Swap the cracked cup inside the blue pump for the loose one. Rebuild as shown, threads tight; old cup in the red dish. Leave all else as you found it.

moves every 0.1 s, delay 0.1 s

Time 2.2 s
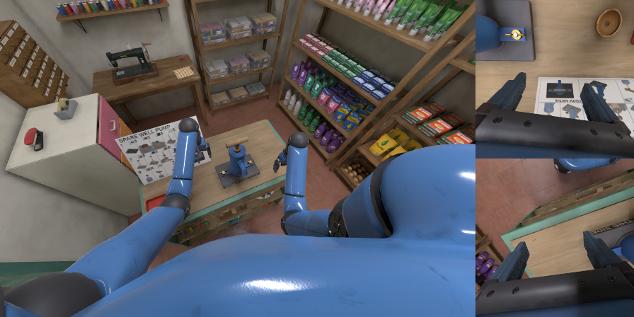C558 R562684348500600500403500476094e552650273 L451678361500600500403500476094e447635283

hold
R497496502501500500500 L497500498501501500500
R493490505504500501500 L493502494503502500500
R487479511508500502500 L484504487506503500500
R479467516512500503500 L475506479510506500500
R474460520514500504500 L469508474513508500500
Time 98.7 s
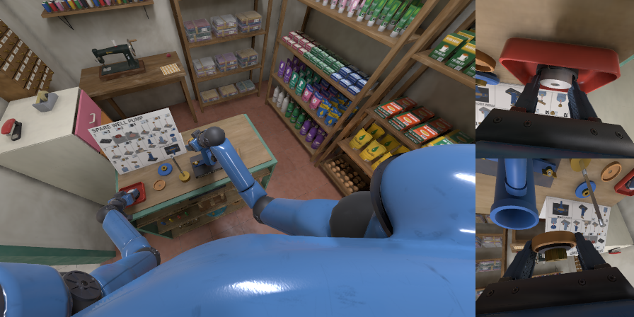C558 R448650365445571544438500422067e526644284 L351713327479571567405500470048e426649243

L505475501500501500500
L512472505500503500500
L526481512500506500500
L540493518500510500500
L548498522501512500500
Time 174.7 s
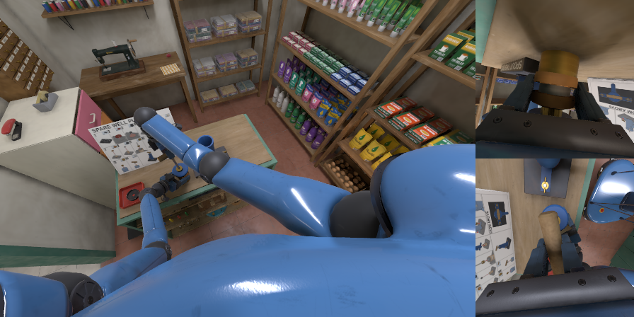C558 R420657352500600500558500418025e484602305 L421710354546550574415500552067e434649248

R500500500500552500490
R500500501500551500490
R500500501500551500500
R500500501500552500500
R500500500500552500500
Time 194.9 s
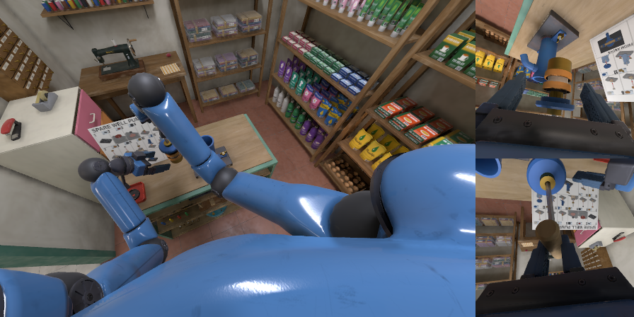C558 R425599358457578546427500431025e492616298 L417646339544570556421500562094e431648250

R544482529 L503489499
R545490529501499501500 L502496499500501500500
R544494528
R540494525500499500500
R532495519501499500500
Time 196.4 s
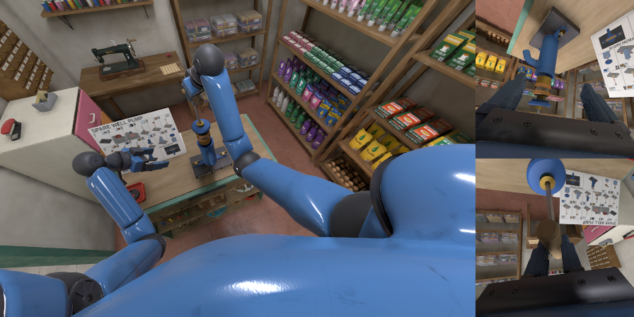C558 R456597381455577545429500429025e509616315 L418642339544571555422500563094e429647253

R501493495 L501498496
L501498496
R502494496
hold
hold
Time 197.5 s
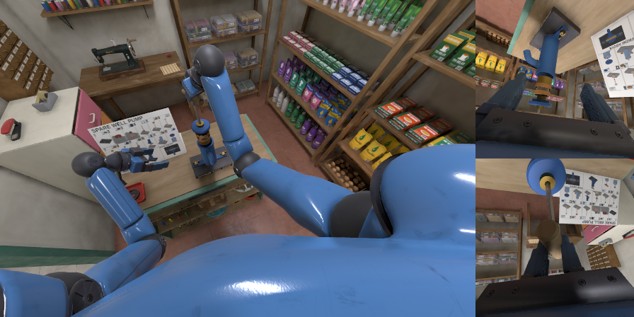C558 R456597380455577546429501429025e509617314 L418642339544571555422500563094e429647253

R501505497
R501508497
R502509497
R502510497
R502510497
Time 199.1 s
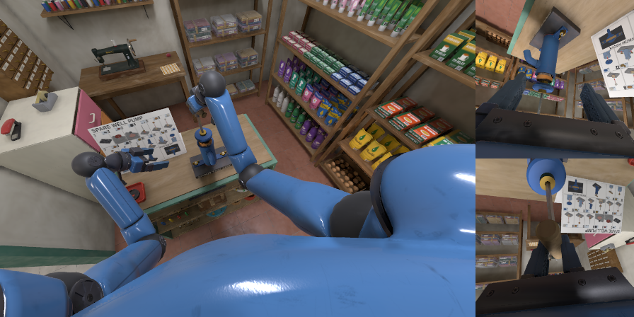C558 R456613380455577546429501429025e514626308 L418642339544571555422500563094e429647253

R502512497501488501500
R502514497501486500500
R501516497500485500500
R501516497500484501500
R501515496501483501500
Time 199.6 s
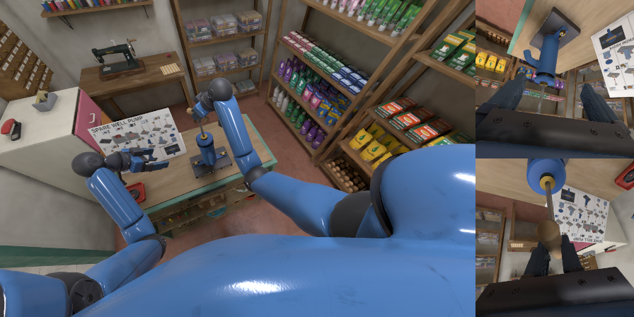C558 R456622380446576535447501415025e519629307 L418642339544571555422500563094e429647253

R501513496501483500500
R501514496500482500500
R501515497500481500500
R501514498500482500500
R501513498500482500500
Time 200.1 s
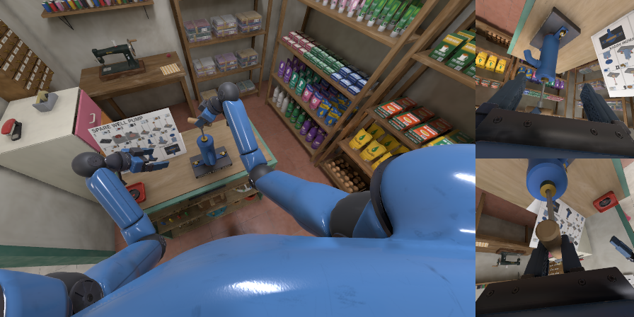C558 R456632379437576515480502402024e523629310 L418641339544571555422500563094e429647253

R501512497500482500500
R501511497500482500500
R501511497500482500500
R501512497500482500500
R502511498500483500500
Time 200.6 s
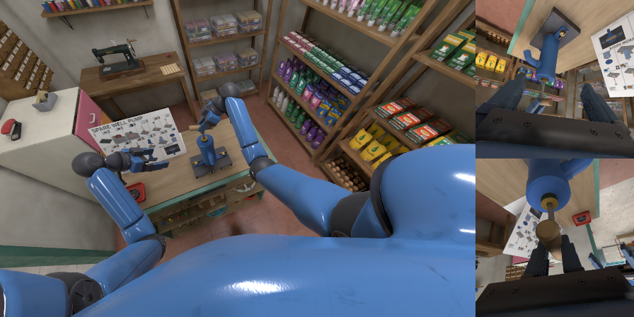C558 R455640378436576492515501401024e524625315 L418641339544571555422500562094e429647253

R502510498500485500500
R502509498500489500500
R501505499501493500500
R501501499500496500500
hold
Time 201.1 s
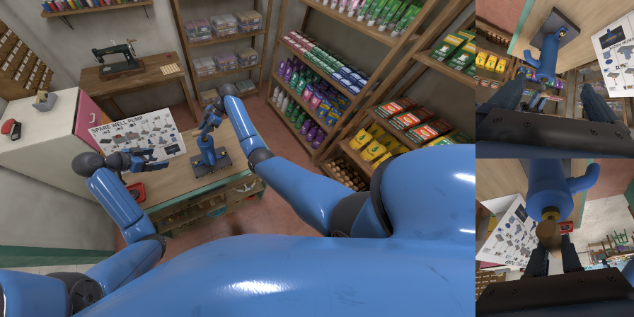C558 R456647378440576476539502408025e522619320 L418642339544571555422500562094e429647253

hold
hold
R500501499500500500535
hold
hold
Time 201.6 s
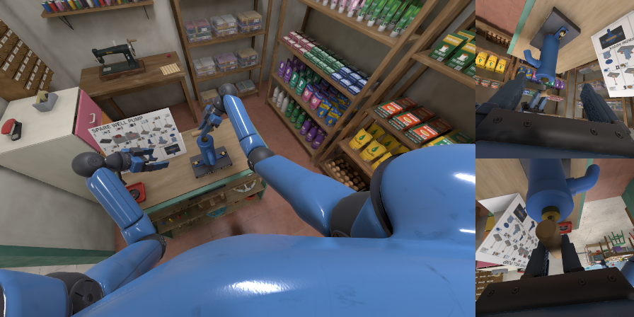C558 R456647378440576475540502408024e522618321 L418641339544571555422500563094e429647254

hold
hold
hold
hold
hold
R501498499
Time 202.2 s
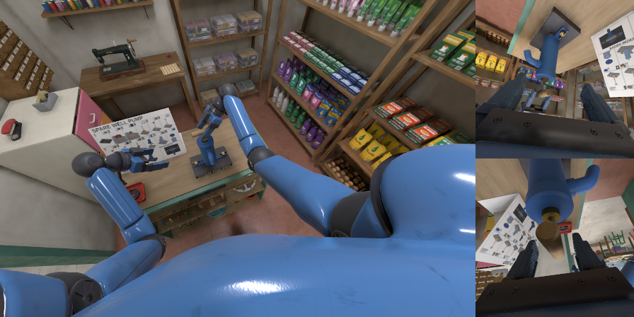C558 R456648378440576475540502408059e522619320 L418641339544571555422500563094e429647253

R504495501
R508491503500500500534
R514482506
R520474508
R523471509
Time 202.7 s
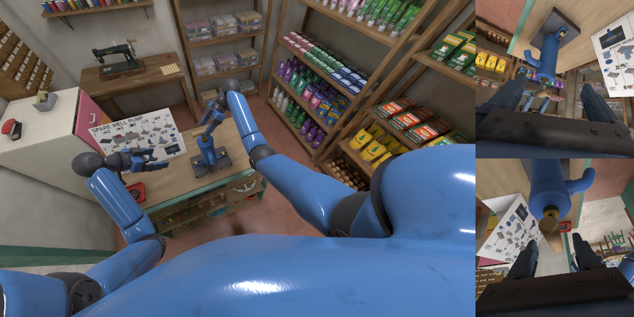C558 R460642380440576475540502408059e523618322 L418641339544571555422500563094e429647254

R522472509
R516479507
R509487503
R504494501
hold
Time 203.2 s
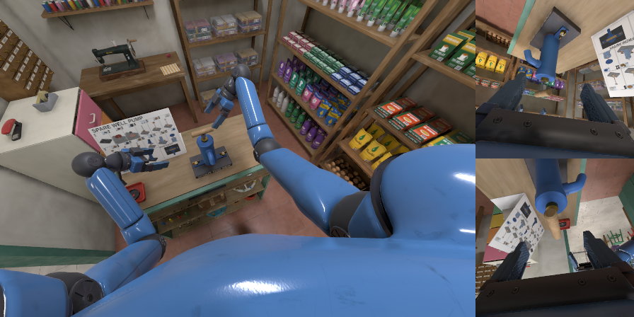C558 R469630383440576475540502408093e527614326 L418641339544571555422500563094e428647254

hold
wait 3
R500500501
R499501502
hold
hold
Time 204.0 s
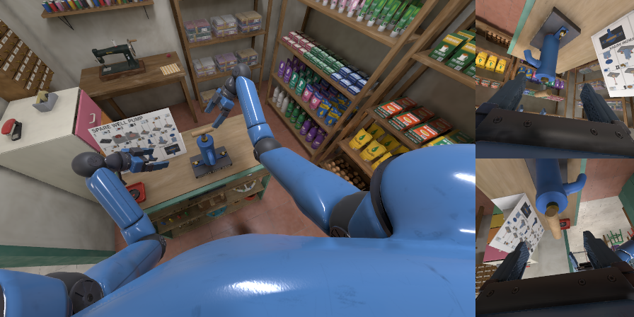C558 R469631384440576475540502408093e527613327 L418641339544571555422500563094e429647254

hold
hold
hold
hold
hold
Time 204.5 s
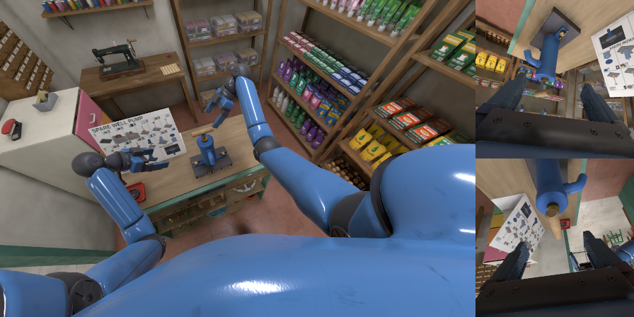C558 R469631384440576475540502408093e527613327 L418641339544571555422500563094e429647254

hold
hold
hold
hold
hold
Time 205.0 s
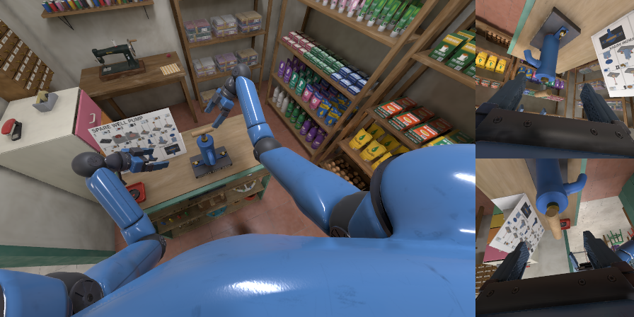C558 R469631384440576475540502408093e527613327 L418641339544571555422500563094e429647254

done
